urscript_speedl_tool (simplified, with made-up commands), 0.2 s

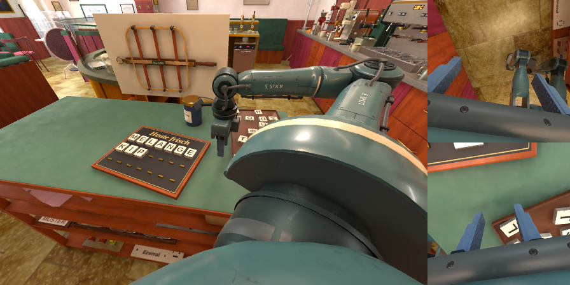R 29 350 393, 0 100 0, 27 0 96, 46. L -430 222 -211, 0 100 0, 57 0 82, 110. Base. Head -55 40. Camera 412, 0 64 77, 100 0 0

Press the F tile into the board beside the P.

right: speedl(in_tool([-0.269, 0.055, 0.000, -0.01, 0.01, -0.09]), a=5)
right: rq_move(148)
left: speedl(in_tool([0.000, 0.000, 0.000, 0.00, 0.00, 0.00]), a=5)
left: rq_move(0)
set_base([0.000, 0.000, 0.00])
set_head([0.00, 0.00])
